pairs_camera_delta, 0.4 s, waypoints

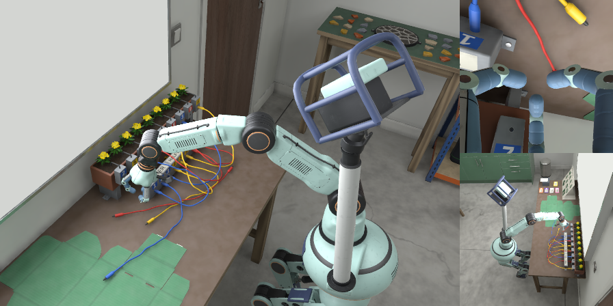R -327 147 1536, -30 70 65, -55 43 -71, 26, tips 0 -21 133, 18 11 133, -18 10 133. Base. Camera 1228, 8 -75 -65

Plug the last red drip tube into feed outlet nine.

position x=-42 y=+60 z=+25 rotation rx=-0.2 ry=-0.3 rz=+0.2 thumb thumb_x=+0 thumb_y=+0 thumb_z=+0 index index_x=+0 index_y=+0 index_z=+0 middle middle_x=+0 middle_y=+0 middle_z=+0 | base forward=+0 left=+0 turn_left=+0.0
